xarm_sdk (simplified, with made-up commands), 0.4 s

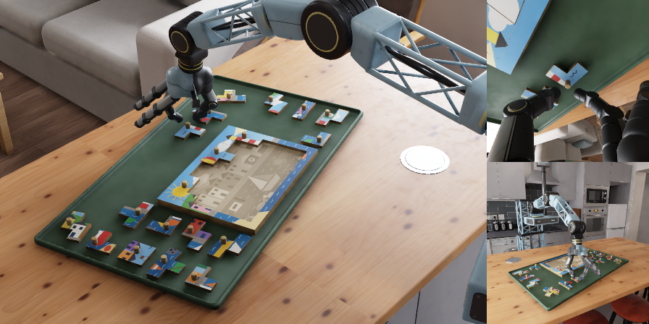R 995 -349 51, 22 -18 -96, 81 58 7, 23, tips 0 -25 176, 30 125 157, 0 21 178, -30 123 159. Base. Camera 73 1161 1160, 37 -73 -58, -90 -44 -3
arm.set_servo_cartesian([994.7, -349.3, 50.8, 175.7, 15.8, 124.7])
arm.set_gripper_position(130)
arm.move_thumb(0.0, -25.4, 175.5)
arm.move_index(30.3, 124.7, 156.9)
arm.move_middle(0.0, 21.3, 177.6)
arm.move_ring(-30.3, 122.9, 158.7)
base.move(0.0, 0.0, 0.0)

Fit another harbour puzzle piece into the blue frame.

arm.set_servo_cartesian([990.9, -343.2, 38.6, 175.7, 15.7, 124.8])
arm.set_gripper_position(68)
arm.move_thumb(0.0, -19.3, 175.5)
arm.move_index(30.3, 125.1, 157.1)
arm.move_middle(0.0, 15.1, 177.8)
arm.move_ring(-30.3, 125.1, 157.2)
base.move(0.3, 0.0, 0.0)
